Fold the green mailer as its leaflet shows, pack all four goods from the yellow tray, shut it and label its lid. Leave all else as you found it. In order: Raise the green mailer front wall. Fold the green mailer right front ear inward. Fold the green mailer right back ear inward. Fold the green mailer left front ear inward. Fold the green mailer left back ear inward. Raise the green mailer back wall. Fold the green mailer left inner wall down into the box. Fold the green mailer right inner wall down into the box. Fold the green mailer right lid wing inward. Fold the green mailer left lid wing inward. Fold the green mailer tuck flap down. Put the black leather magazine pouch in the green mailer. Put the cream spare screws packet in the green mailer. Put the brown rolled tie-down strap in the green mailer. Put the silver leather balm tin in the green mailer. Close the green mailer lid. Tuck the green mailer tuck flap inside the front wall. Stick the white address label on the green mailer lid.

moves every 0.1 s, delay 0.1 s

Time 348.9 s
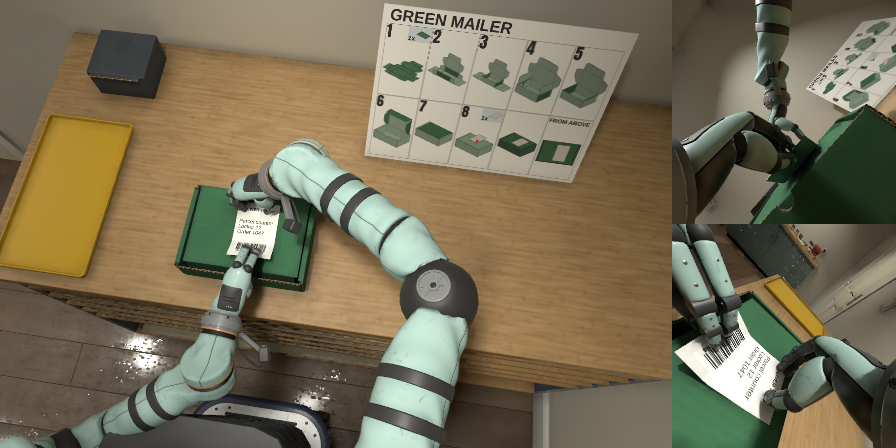C569 R468715339502600500402502521030t513517604i518559605m504562605e534649283 L467712316512558580483581444000t513465604i520454605m506456606e394727234

hold
Ri501500500
Ri500501500
hold
Ri500502500m499502502
hold
R501504499500500499500i500502500 Lt500498500
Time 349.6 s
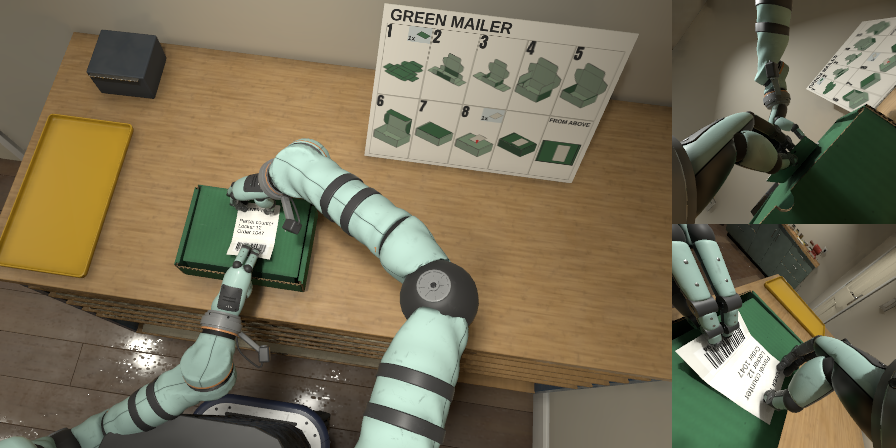C569 R468715339502600500402502521031t513517604i517560605m503562605e534649283 L467712316512558580483581444000t513465604i520454605m506456606e394727234

R502504499500500501500 L499496498t500499500m500501500
R503504499500501503500 L499493496t500501500i500499500m500499500
R502504500500501502500 L499494492498500500500i500498500m500498500
L498493486495500500500t500502499i500497500
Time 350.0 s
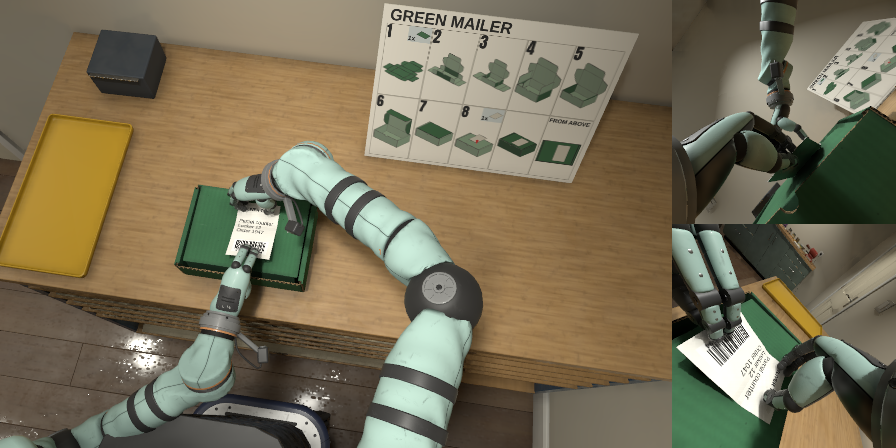C569 R468715339498600501402498522031t515518604i517561605m503562606e536650283 L467711314512560579482579442001t513467605i520453605m506455606e395727233

L492488479491500501500t500502499i500497500m500497500
Rt497499501m500502501 L484483478488500502500t500507500i500494501m500493500e502500488
L472479488488500502500t500509500m500493500e495500500
R501504499 L461475500489500502500t500508500i500497500e492500506
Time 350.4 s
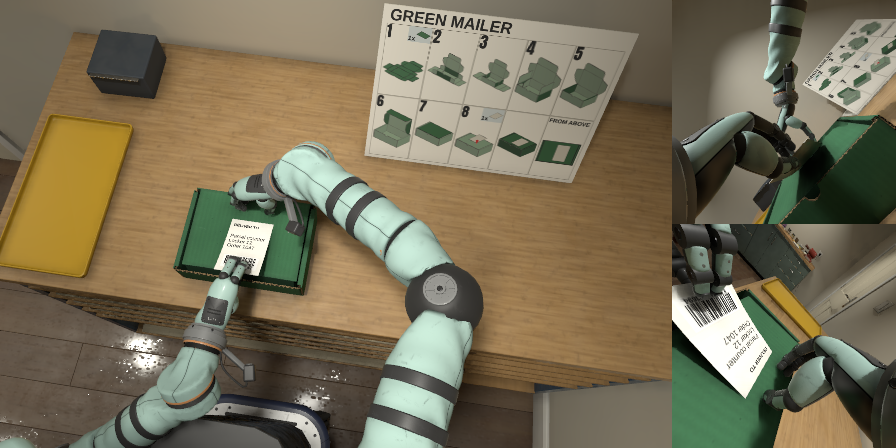C569 R468715339498600501402498522031t513518604i517561605m503563606e535650283 L460705307511572569481570431011t513472605i520448606m506449606e395727229

L455477510490502501500t500506500e483499519
Rm501501500 L453482516491505501500e469497534
Rt498498500m501500500 L453487520490508502500e457493540
L453490522490510502500t500500499e457489535
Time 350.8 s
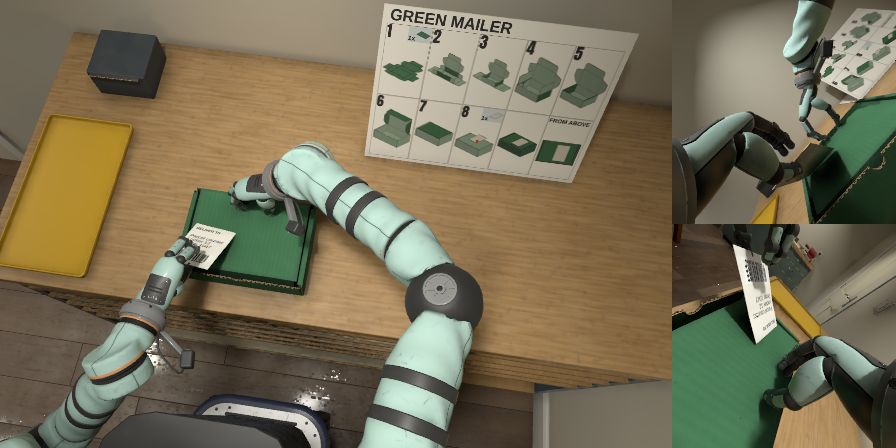C569 R468715339499600501403498522031t513518605i517561605m503563606e535650283 L440698313514581556473558423018t513478604i520447605m506447606e381726241

L453491523490510502500e460486527
Rt498498500 L455492522490510502500t500498500e460483524
L461493519491509501500
Rt497498500m500500501 L468494515493507501500t500498500
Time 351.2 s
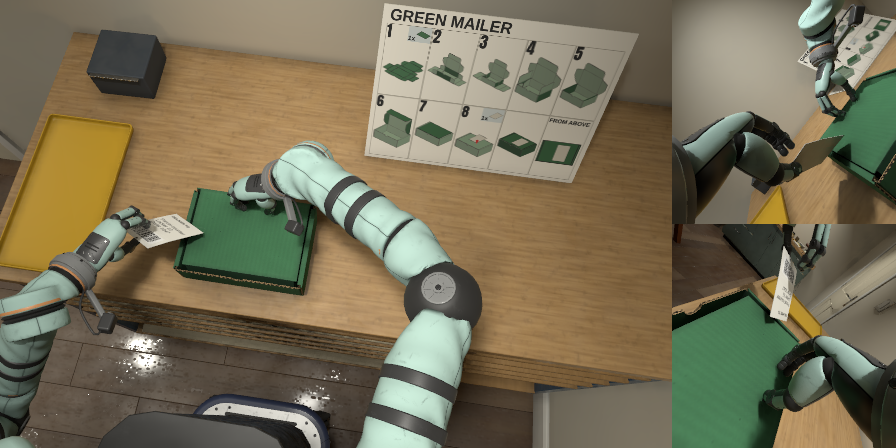C569 R468715339499600501403499522032t513517604i517561605m504562605e535650283 L418695323520590540459545421017t513476604i520447605m506447606e363718252

L482496509496504500500t500498500
Lt500498500
L501498499
hold
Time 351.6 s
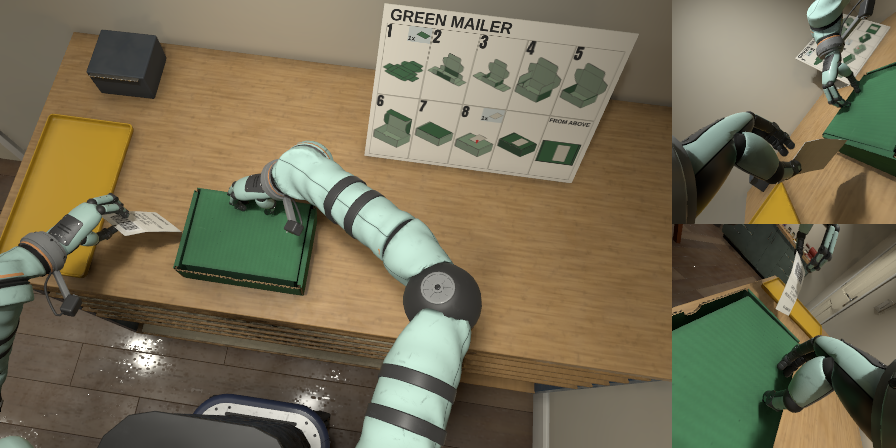C569 R468715339498600501403498522032t513517604i517561605m503562605e535650283 L415694325521590538457543421015t513475604i520447605m506447606e358716254

hold
Rt497499500m501501500
hold
Lt499499501
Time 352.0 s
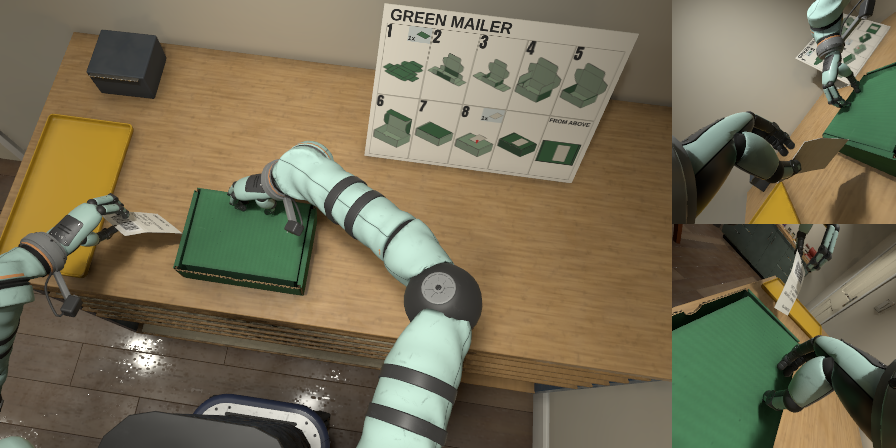C569 R468715339499600501403499522032t513517604i517561605m504562605e535650283 L415694325521590538457543421015t513474604i520447605m506447606e358716254

hold
hold
Rt496499500
Rm499500500
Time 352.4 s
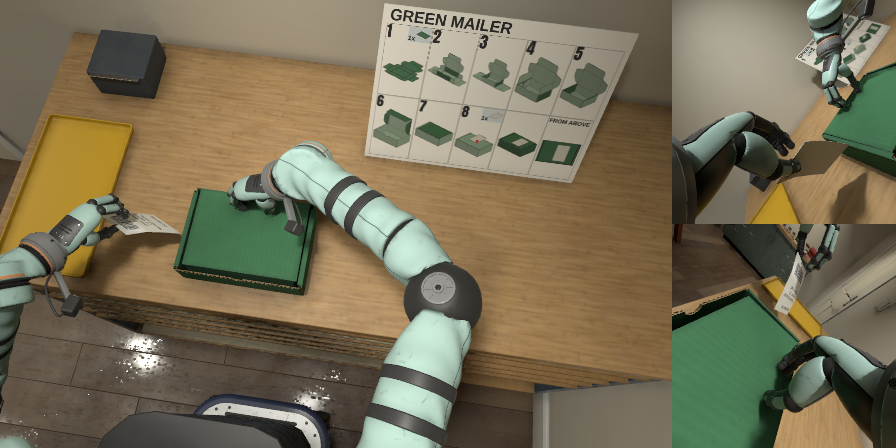C569 R468715339499600501403499522032t513517604i517561605m504562605e535650283 L415694325521590538457543420014t512474605i520447605m506447606e358716254

hold
Rt496499501m499500501 Lt500501499
hold
Lt501501499
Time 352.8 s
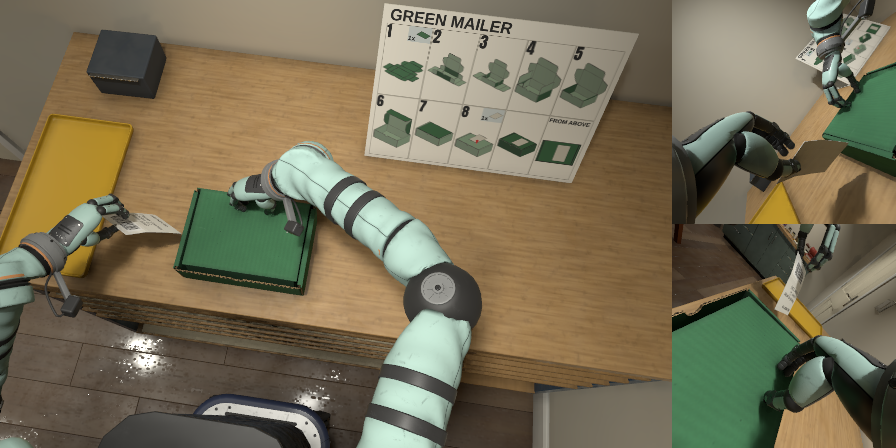C569 R468715339499600500402499522031t512517605i517561605m503562606e535650283 L415694325521590538457543421015t512474604i520447605m506447606e358716254

Rt497498500
Lt501501500
hold
hold
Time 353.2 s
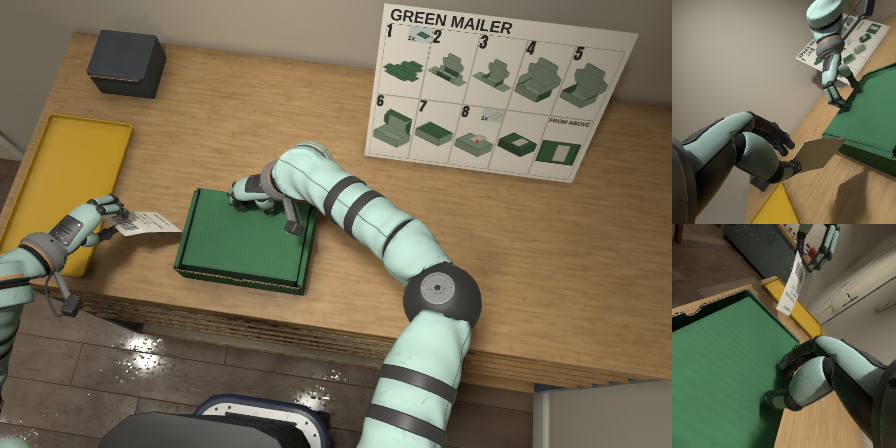C569 R468715339499600500402499522032t512517605i517561605m503561606e535650283 L415694325521590538457543420015t513475604i520447605m506447606e358716254

Rm501500500
hold
Rt498498500m501501500
R502494499t498496500i500502501m500503500 L505498500502499502500
R504478498 L512495499507498504500
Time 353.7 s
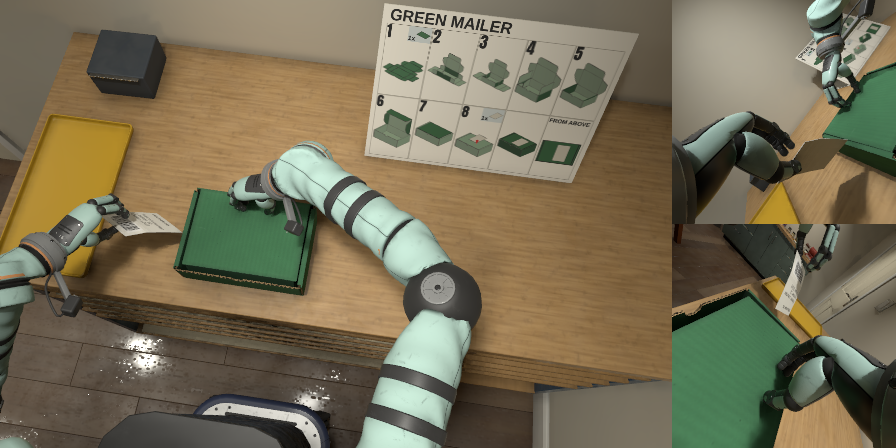C569 R468715339499600500402499522032t512517605i517561605m504562605e536649283 L415694325520590538457543421015t513475604i520447605m506447606e359716254

R516469494t500498500i500502500 L519491497511496505500
R534473487t501500500e529483485 L523489495513495506500t499500501
R547482482t502501500m500499500e537488478 L526490495513494506500
R553489481e538493474 L527492496512492505500
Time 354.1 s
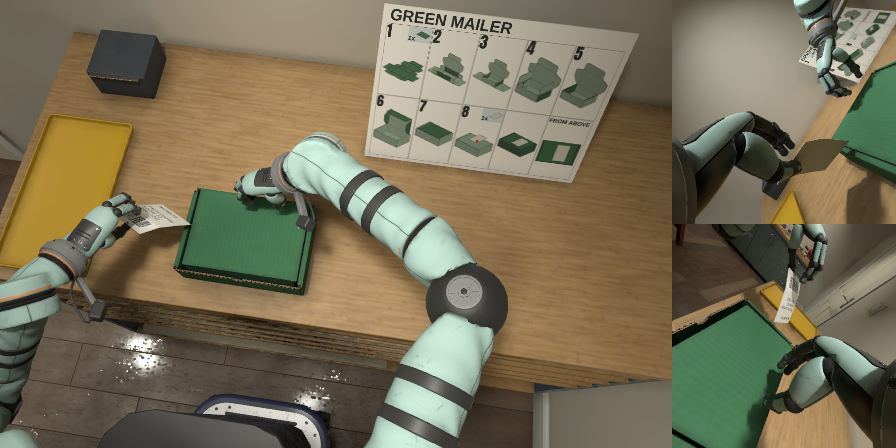C569 R481704335499600501403499522037t512514605i517564605m504564605e548642276 L425690325508583556459554426016t513475605i520447605m506447606e369719255

R550494483 L527495497509491503500t500499500
R542496485 L527497497507491502500
R528497490 L526499497506491501500e528503504
L526500497505490500500e523499509
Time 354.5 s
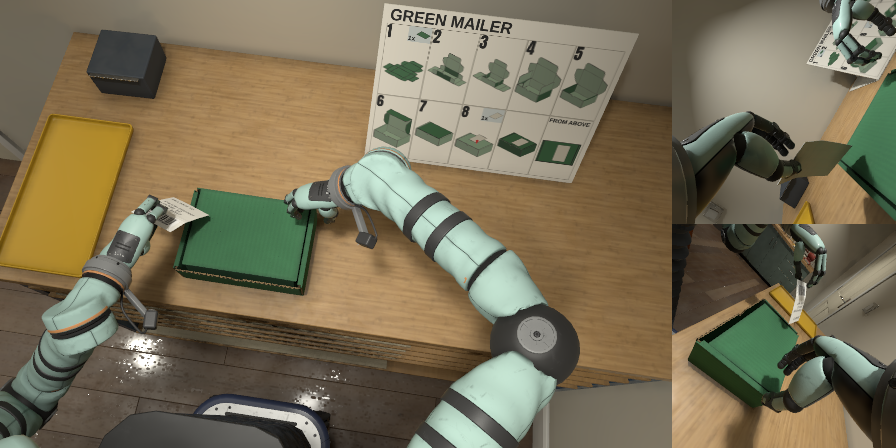C569 R499702329498600501402498522036t513514605i517564605m504563605e560641266 L437689324497576565467561428015t512475605i520447605m506447606e383721256

R501499498 L525501497503490500500e522496512
L525502497503490499500e523495511
L526502497503491499500e526496507
L526502497502492499500e529496502
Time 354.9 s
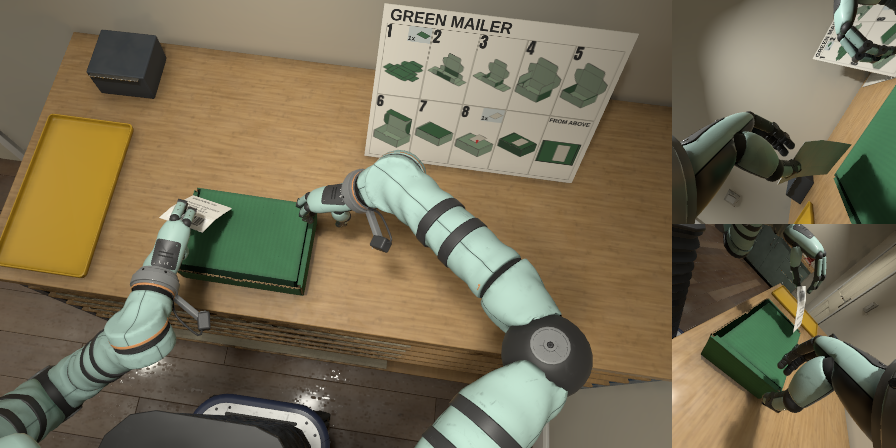C569 R499702329499600500402499522036t513514605i517564605m504563605e560641266 L447690323488573568478564427015t512475605i520447605m506447606e394720260

L525502496501492499500t500499499e529496499
R499498499 L525503496501493499500e526495501
L525504496501495500500t500500499e522493505
L524505496500496500500e519492507
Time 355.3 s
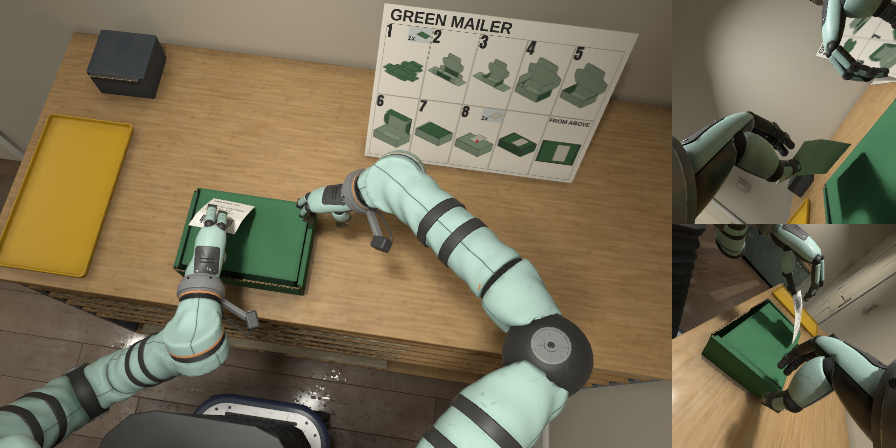C569 R500702328499600500402498522036t513514605i517564605m504563605e560641266 L459692322481571567487566426014t513474604i520447605m506447606e406717260

L521504496500497499500e516491508
L517503496500498500500e512492508
L511502497500499500500e507493508
L505500498e503495506
